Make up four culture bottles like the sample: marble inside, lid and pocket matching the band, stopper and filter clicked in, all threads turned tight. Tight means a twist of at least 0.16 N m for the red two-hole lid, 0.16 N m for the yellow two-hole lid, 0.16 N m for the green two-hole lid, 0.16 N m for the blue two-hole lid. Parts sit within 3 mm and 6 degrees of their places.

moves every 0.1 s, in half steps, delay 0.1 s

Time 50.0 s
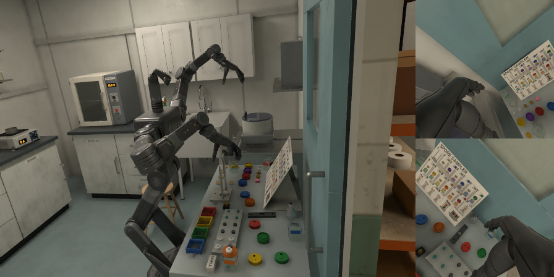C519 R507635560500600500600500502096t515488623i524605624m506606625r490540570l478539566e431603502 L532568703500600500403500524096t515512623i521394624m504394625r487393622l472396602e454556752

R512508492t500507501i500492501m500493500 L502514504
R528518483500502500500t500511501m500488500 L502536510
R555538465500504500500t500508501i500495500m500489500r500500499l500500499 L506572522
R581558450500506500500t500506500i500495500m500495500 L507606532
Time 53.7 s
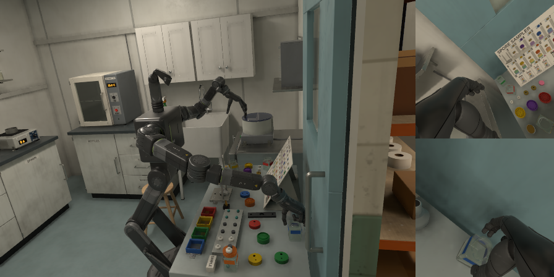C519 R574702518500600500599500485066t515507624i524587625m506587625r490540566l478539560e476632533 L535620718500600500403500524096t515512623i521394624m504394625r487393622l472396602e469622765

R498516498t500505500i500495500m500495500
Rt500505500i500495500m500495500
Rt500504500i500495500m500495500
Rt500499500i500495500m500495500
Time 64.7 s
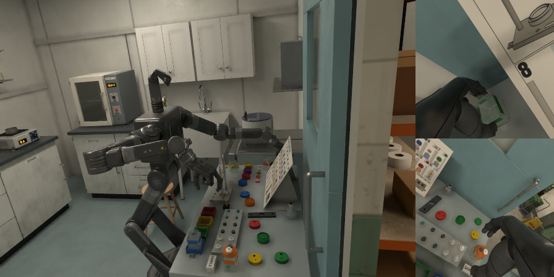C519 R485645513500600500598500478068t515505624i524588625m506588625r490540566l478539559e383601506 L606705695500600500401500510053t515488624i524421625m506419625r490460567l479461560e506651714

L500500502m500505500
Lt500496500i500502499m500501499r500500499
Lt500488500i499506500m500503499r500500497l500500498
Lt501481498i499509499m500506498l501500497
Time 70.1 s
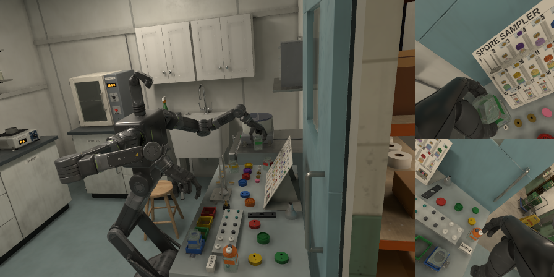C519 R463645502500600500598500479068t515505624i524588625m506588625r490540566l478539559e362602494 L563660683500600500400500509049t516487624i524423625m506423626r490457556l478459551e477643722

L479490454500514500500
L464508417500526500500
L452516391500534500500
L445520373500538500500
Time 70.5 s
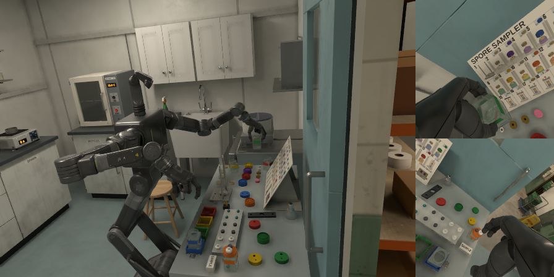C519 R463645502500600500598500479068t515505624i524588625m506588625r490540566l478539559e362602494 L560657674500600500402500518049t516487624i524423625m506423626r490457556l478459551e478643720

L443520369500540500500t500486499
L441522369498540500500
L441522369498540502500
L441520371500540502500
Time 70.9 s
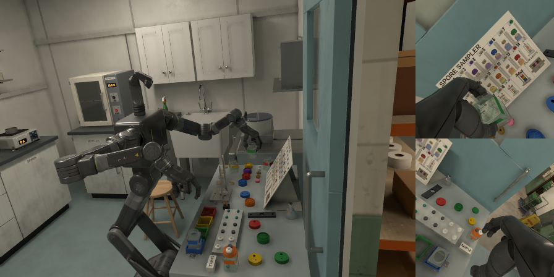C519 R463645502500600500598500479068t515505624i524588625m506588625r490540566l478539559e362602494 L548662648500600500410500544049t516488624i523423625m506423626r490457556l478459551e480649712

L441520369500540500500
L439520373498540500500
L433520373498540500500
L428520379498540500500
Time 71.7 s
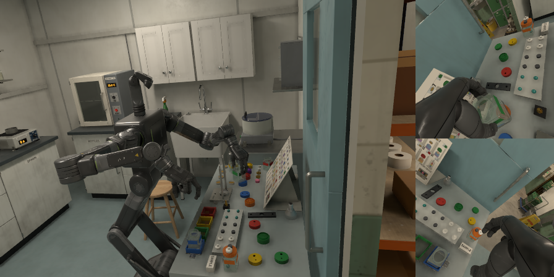C519 R463645502500600501598500479068t515505624i524588625m506588625r490540566l478539559e362602494 L522671597500600501447499585049t515488624i523423625m506423626r490457556l478459551e484655684

L406520392498540500500
L404520394498540500500
L402520396500540500500
L402520398500538500500e486494418
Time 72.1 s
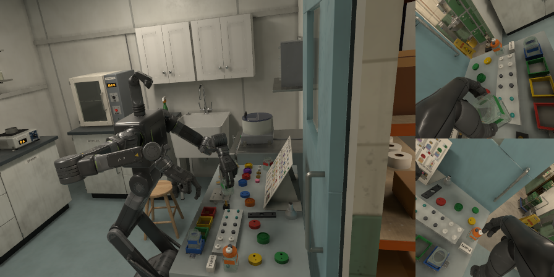C519 R463645502500600500598500479068t515505624i524588625m506588625r490540566l478539559e362602494 L503676575500600500473500596049t515487624i523423625m506423626r490457556l478459551e482657668

L400520396498540500500e498472422
L402520398498540500500e512446426
L404524400498538500500e514430420
L412544408500534502500e504432420
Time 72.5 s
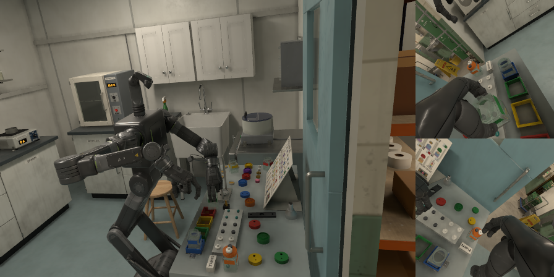C519 R463645502500600500598500479068t515505624i524588625m506588625r490540566l478539559e362602494 L484680553500600500500500600049t515487624i523423625m506423626r490457556l478459551e482652653

L426562420498530502500t499486498e490446422
L453568449498520500500e481476446
L478558478498510500500
L494534496
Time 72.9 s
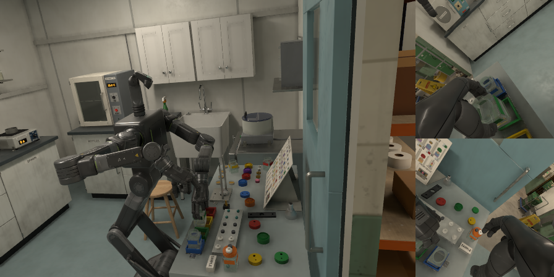C519 R463645502500600501598500479068t515505624i524588625m506588625r490540566l478539559e362602494 L469692537500600501521499598049t514487624i523423625m506423626r490457556l478459551e481642638

L500512502
hold
hold
hold
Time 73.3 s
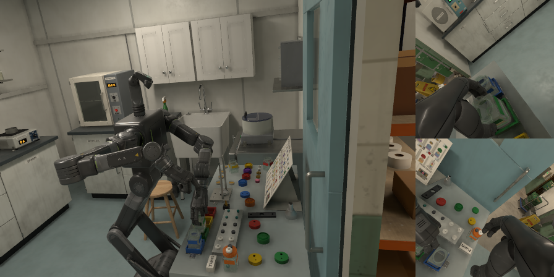C519 R463645502500600500598500479068t515505624i524588625m506588625r490540566l478539559e362602494 L468696536500600500522500597049t514487624i523423625m506423626r490457556l478459551e479644637

L500502502500498500500
L500506502498496500500t502486499
L500512502
L500516502
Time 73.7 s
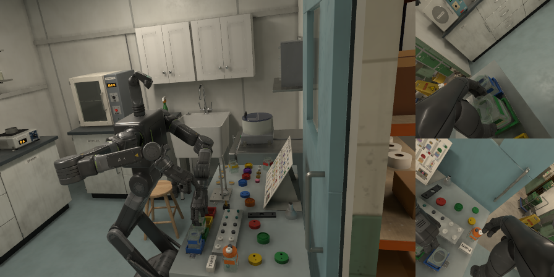C519 R463645502500600501598500479068t515505624i524588625m506588625r490540566l478539559e362602494 L468697536500600500521500598049t514487624i523423625m506423626r490457556l478459551e479644637

L500520502
L500520502
L502520502
L500516502
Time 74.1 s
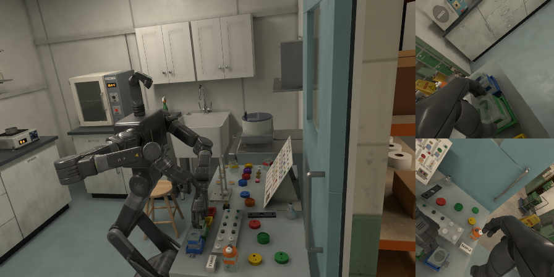C519 R463645502500600501598500479068t515505624i524588625m506588625r490540566l478539559e362602494 L468701536500600499521501598049t515487624i523423625m506423626r490457556l478459551e477646637

L500512502
L500506502
hold
hold
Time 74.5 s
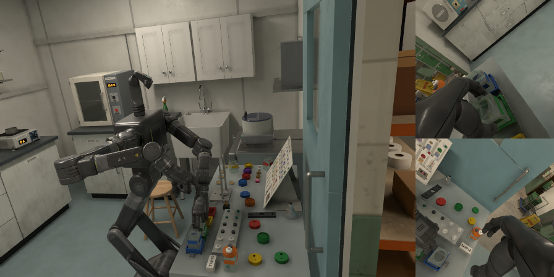C519 R463645502500600501598500479068t515505624i524588625m506588625r490540566l478539559e362602494 L468704536500600499521501598049t515487624i523423625m506423626r490457556l478459551e476648637

Lt500489499i500505499m500505499
L500496502t500496500i500502500m500502500
Lt500501500i500499500m500499500
L500494502t500501500i500499500m500499500
Lt500502500i500498500m500498500
L500492504t500502500i500497500m500498500
L500476504t500505500i500493500m500493500r500501501l500501501
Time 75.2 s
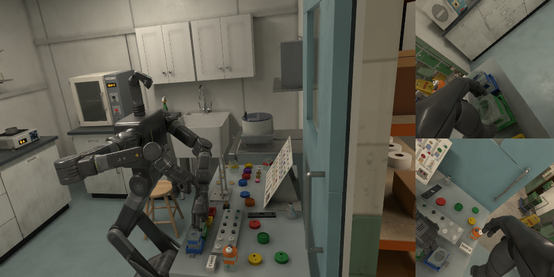C519 R463645502500600501598500479068t515505624i524588625m506588625r490540566l478539559e362602494 L468704536500600499521501598053t515490625i524421625m506421626r490457556l478459551e477648637

L502458504t500509500i500489500m500488500r500501502l501502503
L502448506t500509500i500488500m500488500r500502506l501502505
L500450514t500506500i500492500r500501504l500500504
L497462544502498500500r500503504l500500503
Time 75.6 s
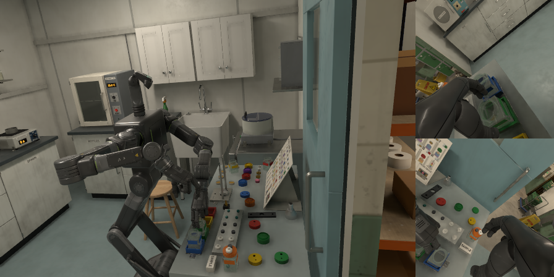C519 R463645502500600501598500479068t515505624i524588625m506588625r490540566l478539559e362602494 L468697536500600499521501598072t515497625i524411626m507410626r490458558l479460554e479645638

L498476578502494500500r500501505e539496569
L500486612500492500500l500500502e544506601
L499490632500490502500e540510619
L497496642500490502500l500500502e529512629
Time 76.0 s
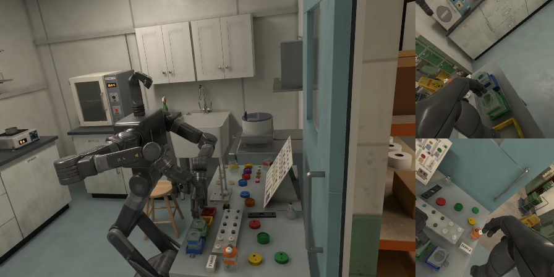C519 R463645502500600501598500479068t515505624i524588625m506588625r490540566l478539559e362602494 L468692549501600500517500598078t515500625i524407626m507407626r490460565l478460557e486644651

L497496640500490502500r500500501
L497496640502490500500
L497496640502490500500
L499496642502492500500
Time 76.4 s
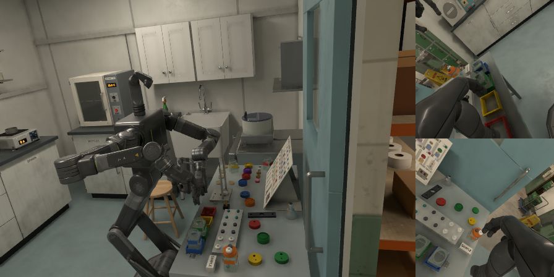C519 R463645502500600501598500479068t515505624i524588625m506588625r490540566l478539559e362601494 L468691577500600499510501599078t515500625i524407626m507407626r490460566l478460559e490646678

L501496640502492502500l501501501
L509496640502490502500
L517496638502490502500
L527496639502490500500e447446643
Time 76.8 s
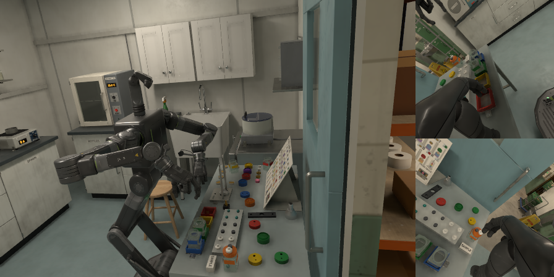C519 R463645502500600501598500479068t515505624i524588625m506588625r490540566l478539559e362601494 L468690605500600499503501600078t515500625i524407626m507407626r490460566l479461560e486644706

L535496635500490500500
L547494631500490502500
L555494627500490502500
L567494623502490500500
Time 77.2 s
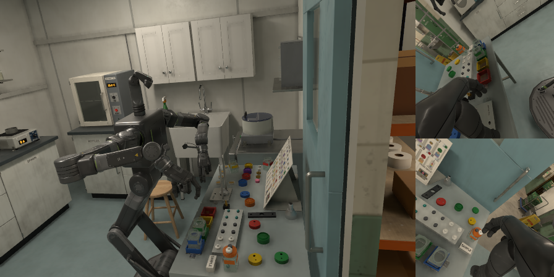C519 R463645502500600501598500479068t515505624i524588625m506588625r490540566l478539559e362601494 L474689632500600499497501600078t515500625i524407626m507407626r490460566l479461560e473632734

L574496622502490500500
L582496616502490500500
L584496612500490500500
L586496610500490500500
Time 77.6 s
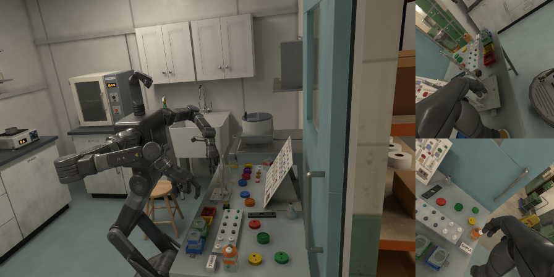C519 R463645502500600501598500479068t515505624i524588625m506588625r490540566l478539559e362601494 L488688656500600500489500599078t515500625i524407626m507407626r490460566l479461560e458620749

L586496610500490500500
L586496612500490500500
L586496610500490500500
L584496606502490500500
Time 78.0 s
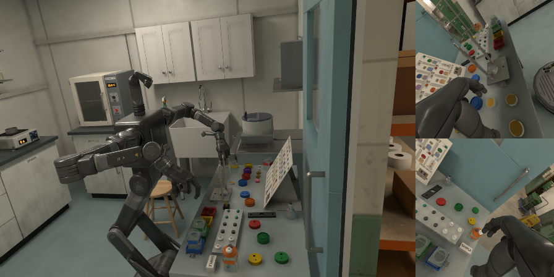C519 R463645502500600500598500479068t515505624i524588625m506588625r490540566l478539559e362601494 L505687678500600499482501598078t515500625i524407626m507407626r490460566l479461560e450615753

L578500600502492500500
L559512573502494500500
L537522547
L516518520500498500500
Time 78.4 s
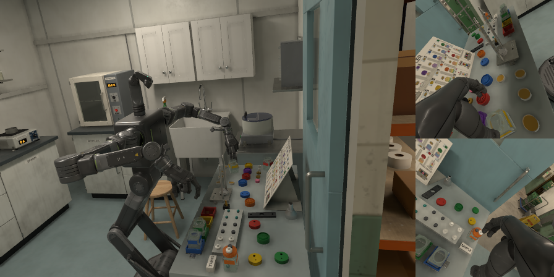C519 R463645502500600500598500479068t515505624i524588625m506588625r490540566l478539559e362601494 L520688698500600499476501597078t515500625i524407626m507407626r490460566l479461560e451616753

hold
hold
hold
hold
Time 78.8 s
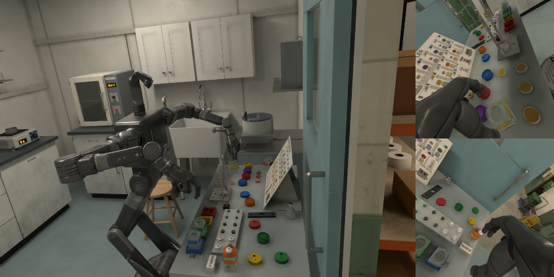C519 R463645502500600500598500479068t515505624i524588625m506588625r490540566l478539559e362601494 L521690700500600499475501597078t515500625i524407626m507407626r490460566l479461560e452617752

hold
L502500498
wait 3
L502522498t500496500i500504500m500504500
L504546496502500500500e518510490
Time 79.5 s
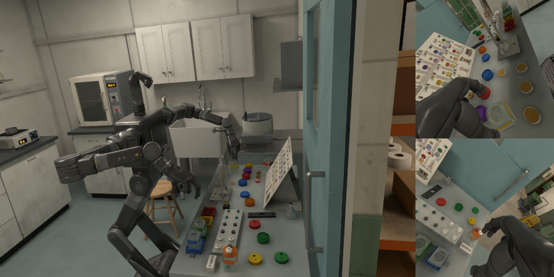C519 R463645502500600500598500479068t515505624i524588625m506588625r490540566l478539559e362601494 L522690700500600499475501597078t515500625i524407626m507407626r490460566l479461560e452617752

L504562496i500504500m500504500
L504560498t500496500i500504500m500505500
L500552500500502500500t500496500i500504500m500505500
L500538500i500504500m500505500
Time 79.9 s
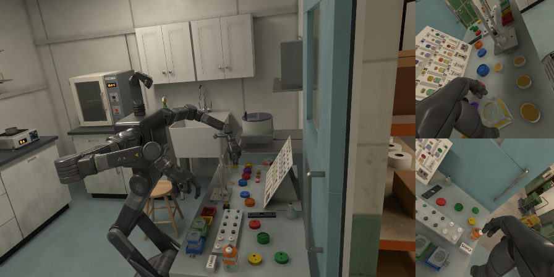C519 R463645502500600500598500479068t515505624i524588625m506588625r490540566l478539559e362602494 L522702700500600500476500597067t515495625i524413626m506413626r490460566l479461560e455620750

L500518500500500500500t500496500i500504500m500505500
Lt500496500i500505500m500506500
Lt500496500i500505500m500506500
Lt500496500i500505500m500506499
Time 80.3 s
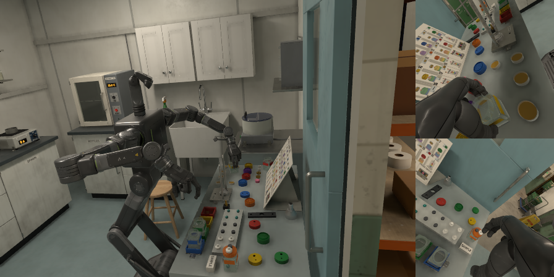C519 R463645502500600500598500479068t515505624i524588625m506588625r490540566l478539559e362602494 L522706700500600500476500597057t515491625i524418626m506420626r490460566l479461560e456622749

Lt500496500i500505500m500506499
Lt500501500i500505500m500501500
Li500505500
Lt500497500i500501500m500502500
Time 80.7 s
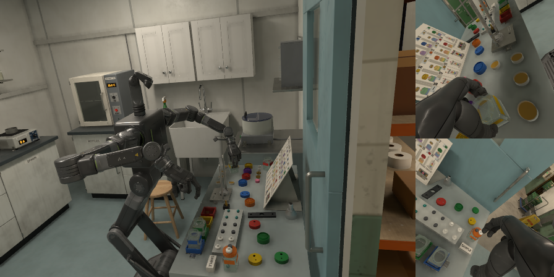C519 R463645502500600500598500479068t515505624i524588625m506588625r490540566l478539559e362602494 L522706700500600500476500597052t515490625i524423626m506423626r490460566l479461560e456622749

Lt501488499i500503499m500506498r500500498l500499498
Lt501481498i499506499m500508498r500500497l501500497
Lt501481498i499508499m500509498
L502496498i499509499r500500497l501500497
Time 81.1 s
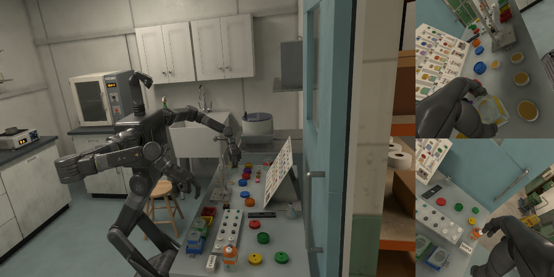C519 R463645502500600500598500479068t515505624i524588625m506588625r490540566l478539559e362602494 L522706700500600500476500597049t515488624i524424625m507424625r490460564l479461558e456622749

L502492498t501483498r500500497
L502480498t501484498i499508499l500500497
L500466500r500500497l500500498
L502442490500498500500t500485498i499507499l500500498
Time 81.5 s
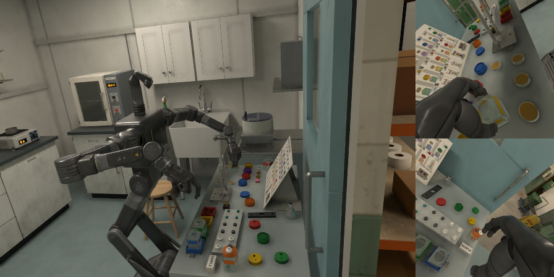C519 R463645502500600500598500479068t515505624i524588625m506588625r490540566l478539559e362602494 L522703699500600500476500597049t515488625i524424626m507424626r490460561l479461555e456621749

L509412470500494500500r500499497l500499498
L517404436500490500500m499508498
L524424400500484500500
L529454375500478500500r499499498l500499499
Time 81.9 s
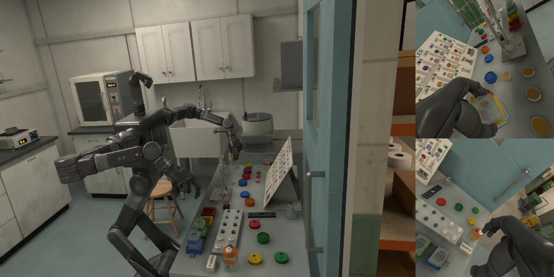C519 R463645503500600500598500479068t515505624i524588625m506588625r490540566l478539559e362602494 L524688691500600500471500596049t515488624i523424626m506424626r491459558l479460552e455618751

L533476363500474500500e567510455
L535490361500474500500
L535494359500474500500
L531496361500474500500i500507499r500498499l500499499
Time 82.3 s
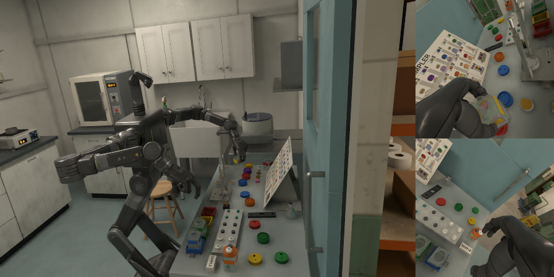C519 R463645502500600500598500479068t515505624i524588625m506588625r490540566l478539559e362601494 L531683664500600501456499590049t515488624i523424626m506424626r490459557l478459551e467619743

L529494361498474500500
L523494360498472500500e574514405
L511494360500472500500
L495494360500470500500
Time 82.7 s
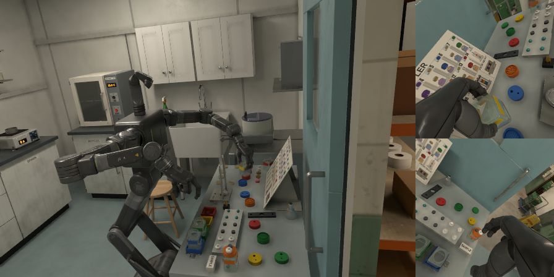C519 R463645502500600500598500479068t515505624i524588625m506588625r490540566l478539559e362601494 L536683637499600501440499580049t515488624i524424626m506424626r490457556l478458551e483623726

L475494361500470498500
L455496369498468498500
L437494375498470498500e530520393
L420492384498470500500e522518390
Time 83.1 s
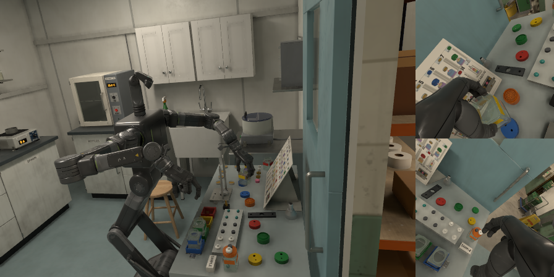C519 R463645502500600500598500479068t515505624i524588625m506588625r490540566l478539559e362602494 L531682609500600501425499566049t515488624i524424626m506424626r490457556l478458551e493628705

L406492396500472500500e514518390
L396494406500472500500e506522390
L390496412500474500500e498522384
L388496414500474500500e488522378
